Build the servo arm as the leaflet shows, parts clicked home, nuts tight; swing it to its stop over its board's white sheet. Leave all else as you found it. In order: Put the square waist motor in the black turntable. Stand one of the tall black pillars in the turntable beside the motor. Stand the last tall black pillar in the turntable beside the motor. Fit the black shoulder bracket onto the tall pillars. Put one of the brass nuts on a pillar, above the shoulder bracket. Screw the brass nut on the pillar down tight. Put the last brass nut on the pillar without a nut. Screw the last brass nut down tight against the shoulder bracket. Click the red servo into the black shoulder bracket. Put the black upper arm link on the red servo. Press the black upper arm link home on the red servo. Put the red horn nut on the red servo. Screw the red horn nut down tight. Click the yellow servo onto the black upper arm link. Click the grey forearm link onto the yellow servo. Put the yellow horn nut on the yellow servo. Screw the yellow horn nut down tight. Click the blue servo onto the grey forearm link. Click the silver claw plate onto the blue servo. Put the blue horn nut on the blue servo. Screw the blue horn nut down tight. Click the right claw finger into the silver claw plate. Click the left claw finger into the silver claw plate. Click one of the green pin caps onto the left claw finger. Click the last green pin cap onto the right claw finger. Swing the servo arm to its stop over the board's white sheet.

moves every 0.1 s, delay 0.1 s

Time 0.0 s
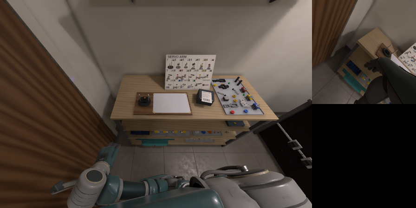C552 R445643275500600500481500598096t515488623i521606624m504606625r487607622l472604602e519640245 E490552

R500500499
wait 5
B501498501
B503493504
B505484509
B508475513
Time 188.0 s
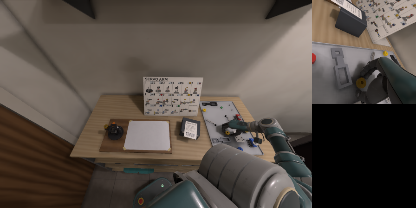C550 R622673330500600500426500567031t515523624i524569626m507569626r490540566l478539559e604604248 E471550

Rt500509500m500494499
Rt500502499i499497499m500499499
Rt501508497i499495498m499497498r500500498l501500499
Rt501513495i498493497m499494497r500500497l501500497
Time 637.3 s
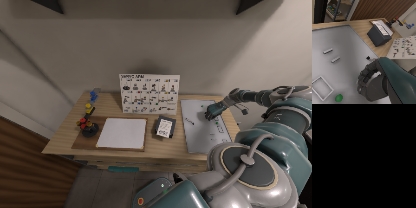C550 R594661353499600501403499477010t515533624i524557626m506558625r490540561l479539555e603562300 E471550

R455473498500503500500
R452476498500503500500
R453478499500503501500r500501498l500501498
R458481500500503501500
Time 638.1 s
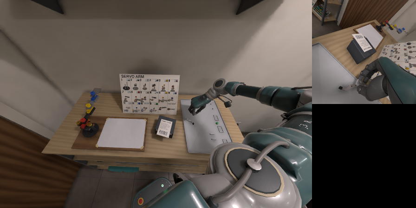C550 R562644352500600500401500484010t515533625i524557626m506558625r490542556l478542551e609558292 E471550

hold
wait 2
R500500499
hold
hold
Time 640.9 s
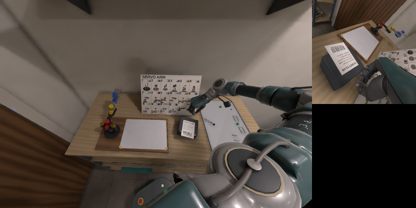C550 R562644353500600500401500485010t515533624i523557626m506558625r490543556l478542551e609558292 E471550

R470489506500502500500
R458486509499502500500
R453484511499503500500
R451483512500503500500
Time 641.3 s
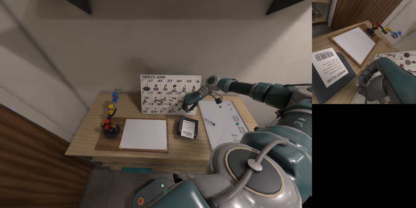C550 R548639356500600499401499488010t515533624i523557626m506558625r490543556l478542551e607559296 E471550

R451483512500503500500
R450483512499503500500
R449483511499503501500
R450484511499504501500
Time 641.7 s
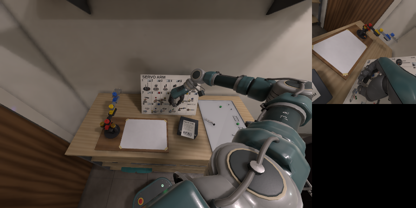C550 R527632361500600498400500492010t515533624i523557626m506558625r490543556l478542551e600561305 E471550

R451484511500504500500
R450484511500503500500e473501527
R450484511500503500500e470499527
R450485512500503500500e467498527
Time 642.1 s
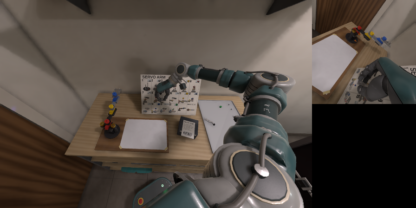C550 R505626367499600496400499497010t515533624i523557626m506558625r490543556l478542551e590563317 E471550

R450486511499503501500
R450485511500504501500
R450486511500504500500
R450486511500503500500t502512497i499493497
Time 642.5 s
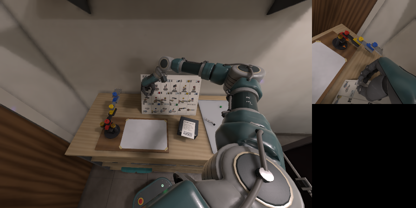C550 R484619372499600495400499503010t515533624i523557626m506558625r490543556l478542551e575562327 E471550

R449487511499503501500e456495519
R449488511500503501500
R450488512500504500500
R450490511500504500500
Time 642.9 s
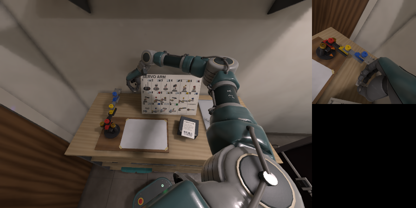C550 R462614378498600493400499507010t515532625i524556625m506557625r490543556l478542551e556559335 E471550

R450492511500503501500
R455497510500503501500
R462502508500503500500
R475510505
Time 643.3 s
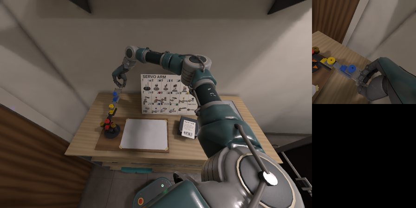C550 R440612383498600492401499513010t515532625i524556625m506557625r490543556l478542551e531560338 E471550

R486515502e480507498
R495511500
hold
hold
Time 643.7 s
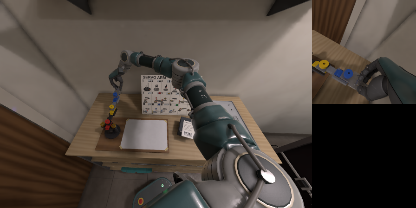C550 R436617384498600492401499513010t515532625i524556625m506557625r490543556l478542551e526563338 E471550

hold
R499499497500501501500
R499500496
hold
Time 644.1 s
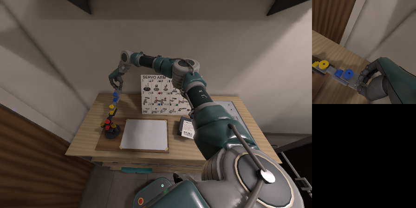C550 R436617384497600492401498514010t515532625i524556625m506557625r490543556l478542551e526563338 E471550

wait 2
R500500498
R500501498500501500500
R500502498
R500503498
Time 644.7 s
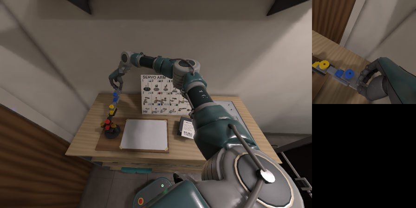C550 R436618384497600492401498515010t515532625i524556625m506557625r490543556l478542551e527563338 E471550

R500503498
R500502499
hold
R499500498
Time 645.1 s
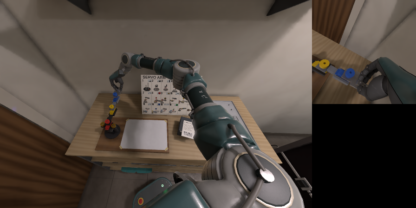C550 R436619384496600492401498515010t515532625i524556625m506557625r490543556l478542551e527564338 E471550

hold
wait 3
R501499498
hold
hold
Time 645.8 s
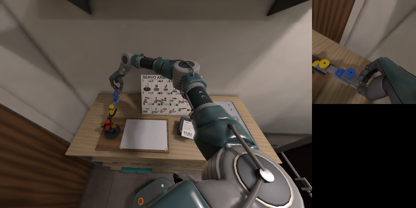C550 R436620384496600492401498515010t515532625i524556625m506557625r490543556l478542551e527564338 E471550

hold
R500501498
R500504498
R500506498
R500505498t503513496i499494498
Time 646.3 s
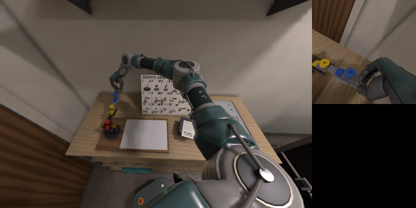C550 R436621384496600492401498515010t515532625i524556625m506557625r490543556l478542551e527565338 E471550

R500503498
hold
hold
R500499498
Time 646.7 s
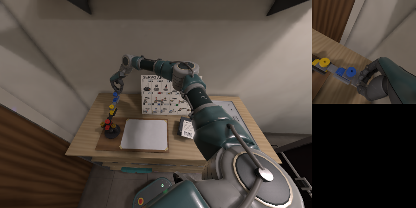C550 R436622384496600492401498515010t516533625i524557625m506557625r490543556l478542551e527565338 E471550

R500498498
R500498498500496500500
R501498498501492500500
R500499498500497500500
R500499498500504500500
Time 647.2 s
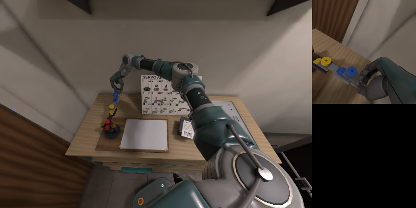C550 R436622384497600492400498509010t516533625i524557626m506557625r490543556l478542551e526566337 E471550

R500499498500507500500
R499498498500508500500
R499499498500508500500
R499499498500506500500t501512496m500495498
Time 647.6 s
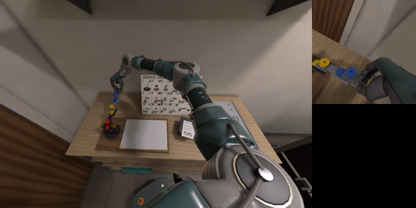C550 R436621384496600492402498518010t516533625i524557626m506558625r490543556l478542551e527565338 E471550

R500499498501499500500
R500500498501493500500
R500501498500494500500e492502500
R500501498
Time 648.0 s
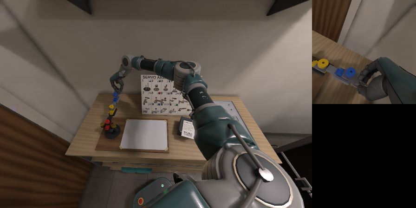C550 R436622384496600492402497517010t516533624i524557626m507558625r490543556l478542551e528565338 E471550

R500500498
hold
hold
R500498498
R501496498
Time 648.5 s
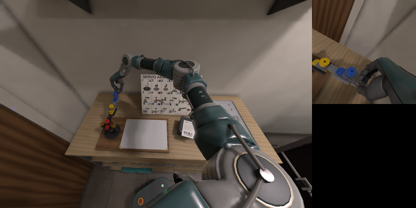C550 R436621384496600492401497516010t516533624i524557626m507558625r490543556l478542551e527564338 E471550

hold
R500497498
hold
hold
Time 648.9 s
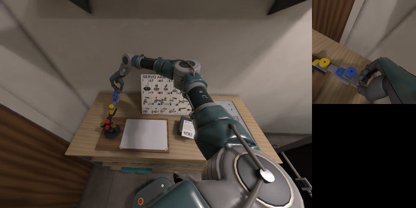C550 R436620384496600492401498516010t516533624i524557626m507558625r490543556l478542551e528564338 E471550

R499498498501500500500
R499498498502500500500
R499499498
hold
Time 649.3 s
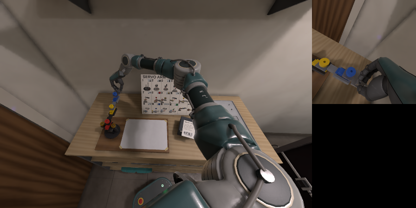C550 R436620384496600494401497515010t516533624i524557626m507558625r490543556l478542551e528563338 E471550

R499500498
R499501498
R500502498
R500502497
hold
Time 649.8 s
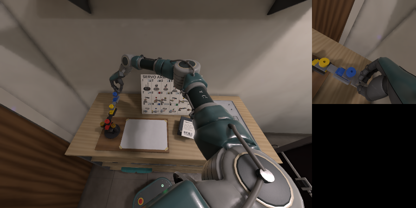C550 R436621384496600494401497516010t516533624i524557626m507558625r490543556l478542551e527564338 E471550

hold
R500499498
R500498498500499500500
R500498498500493500500
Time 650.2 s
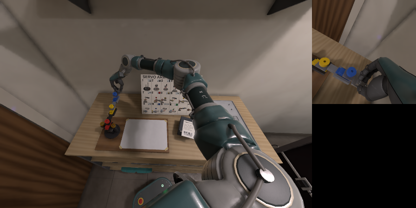C550 R436621384496600494401497515010t515533624i524557626m507558625r490543556l478542551e528564338 E471550

R501499498500489500500
R500499498500496500500
R500499498500506500500
R500499498501510500500t501512497i498492497m499495498
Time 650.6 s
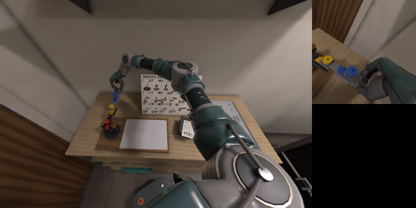C550 R436621383496600493400497508010t516533624i524557626m507557625r490543556l478542551e527565338 E471550

R499499498501510500500
R498499499500510500500
R499499499500508500500
R500499498500499500500
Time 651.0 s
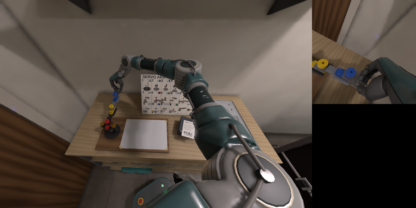C550 R435621384496600494402497522010t515532625i524556625m506558625r490543556l478542551e529563338 E471550

R501499498500491500500
R500501498500492500500
hold
R500501498
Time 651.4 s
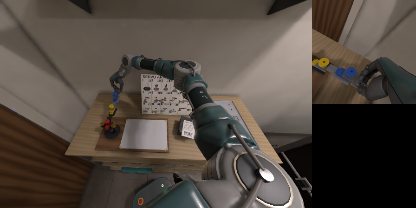C550 R436621384496600494401497516010t515532625i524556625m506557625r490543556l478542551e528565338 E471550

Re497498500
hold
hold
Rt501509497i499495498m500496498
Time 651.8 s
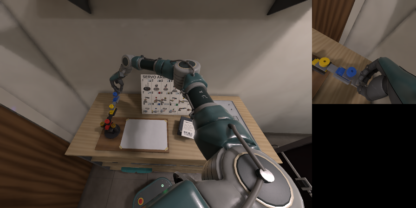C550 R436621384496600494401497515010t515532625i524556625m506557625r490543556l478542551e527564338 E471550

Rt500503499i500498499m500499499
Rt500499500i500501500m500501500
Rt500499500i500501500m500502500
Rt500498500i500502500m500502500
Rt500498500i500502500m500503500
Rt500496500i500504500m500505501
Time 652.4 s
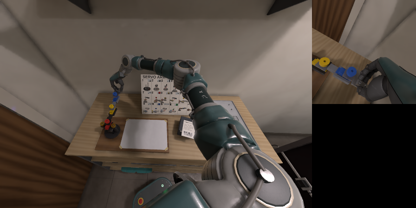C550 R436621384496600494401497515013t515531625i524558625m506558625r490543556l478542551e527564338 E471550

Rt500498500m500506501
Ri500502500
Rm500505501
R499498499m500505501
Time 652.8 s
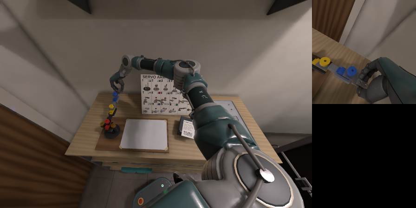C550 R436621384496600494401497515019t515528625i524562625m506561625r490543556l478542551e527564338 E471550

R499492498500500499500
R500485498500500498500
R502483496501499495500t500501500i500501500m500501500r500499502l500499501
R504484494502499491500i500502500m500498500r500497503l501497503
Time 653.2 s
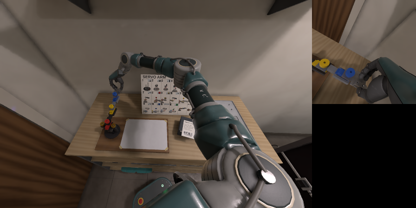C550 R436618383498600494401499515021t515528625i524562625m506566626r490543556l478542551e528562338 E471550

R505488493502499489500r500498506l500499504
R505493493501498488500t500501500r500499504l501498504
R505496494501498489500r500500503l501499506
R504498495502499491500r500500502
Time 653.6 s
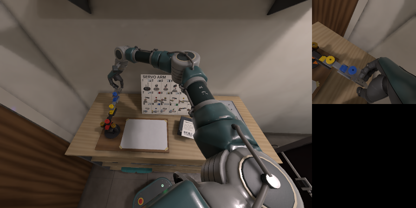C550 R439613381516599496402516513020t515529625i524564625m506564625r490540562l478539556e523555338 E471550

Rr500500502
Rr500500502
R500499498r500500502
Rr500500502
Rr500500502
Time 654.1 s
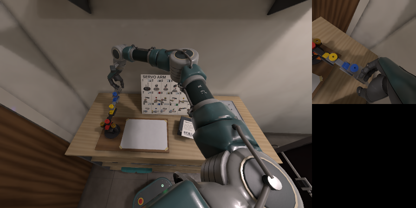C550 R440613381520598498403520513020t515529625i524564625m506564625r490540565l479539559e523554338 E471550

R499502498
R498506498500499500500
R498508498
R498507499500499500500
R499506499
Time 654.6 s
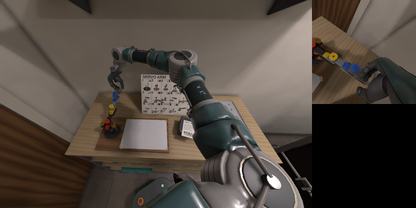C550 R440615381520598498403520512020t515529625i524564625m506564625r490540566l479539559e522555337 E471550

R500506498
R501506498
R500505498
R500505498
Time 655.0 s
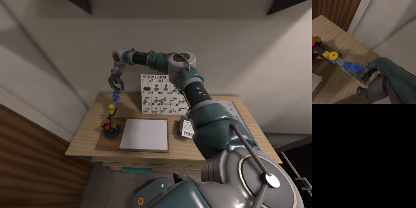C550 R440618381520598498403520511020t515529625i524564625m506564625r490540566l479539559e522557337 E471550

R500506498
R500507499
R500509499
R501510499m500503501e495503500
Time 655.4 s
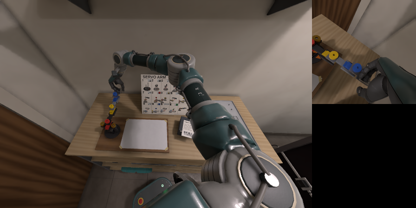C550 R439620381520598498403520511019t515529625i524563625m506562624r490540566l479539559e521558338 E471550

R502511499m500504502
R503513499i500503501m500505503
R503514499499500498500m501506503
Ri500504502m501508504
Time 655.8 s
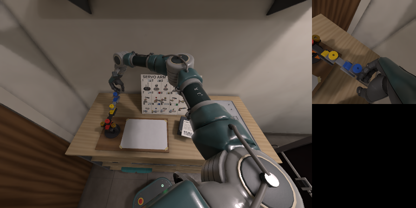C550 R439621382519598498402519511016t515529625i524561624m506560623r490540566l479539559e520558338 E471550

Ri500505502
R503507498i500506502m501510505
R503501497m501511505
R503498497i500506502m501511505
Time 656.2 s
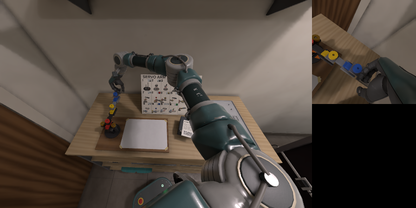C550 R439621382519598498403519511018t515529625i524562625m506561624r490540566l479539559e520558338 E471550

R502496497i500505501
R501494497m501509504
R500494498i500501500
R499495498i500499499
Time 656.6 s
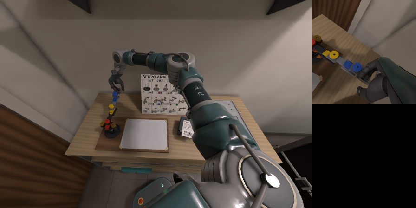C550 R439619381521598497403521511024t515529625i524568627m507567627r490540566l479539559e521557338 E471550

Ri500497499m500502501
Ri500497499m500499499
Ri500497500m499494498
R500499499500500501500t500498500i500501500m499496497
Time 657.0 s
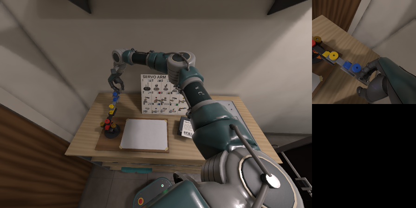C550 R439618381521598497403521511024t515529625i524566626m507571629r490540566l479539559e521556337 E471550

R498499500501500504500
R497500501501500507500
R496499502501500509500
R495499502501500510500
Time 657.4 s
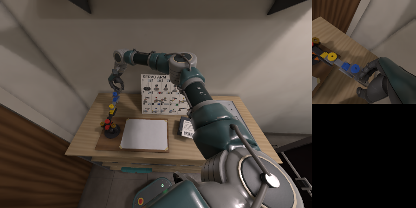C550 R439618382515599498402515511024t515528625i524566626m506567626r490540566l479539559e523557338 E471550

R495500502501500509500
R496501502501500508500
R498503501501501505500
R499507499
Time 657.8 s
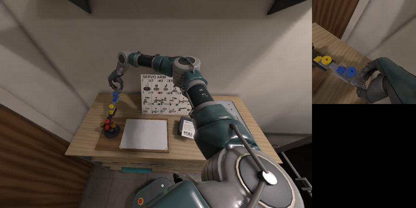C550 R436618383502600499401502511025t515527625i524567626m506567626r490540566l479539559e527561338 E471550

R499509498
R499509498e497504499
R500506498e498502499
Re497503500
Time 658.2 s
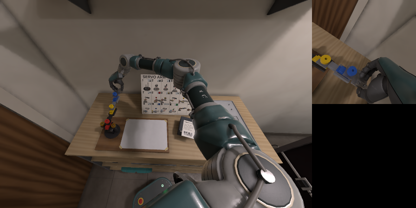C550 R436621384500600500401500512024t515527625i524567626m506565625r490540566l479539559e527563338 E471550

R500503499500500500500
hold
Rm500503501
Rt500504500i500496500m500499501
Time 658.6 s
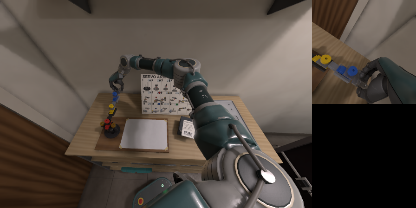C550 R435621384499600500401499512024t515527625i524567626m506565625r490540566l479539559e527563338 E471550

Rt500506500i500494500m500497501
Ri500494500m500496501
Rt500506499i500493499m500496500
Rt500505500i500493500m500495500
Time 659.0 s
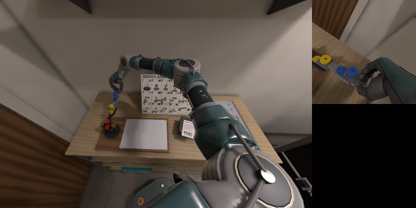C550 R435621384499600500401499512014t515532625i524560626m507562626r490540566l479539559e527563338 E471550

Rt500501500i500494500m500494500
Rm500494500
Rt500503499m500499499
Rt501511497i498495498m499497498r500500499
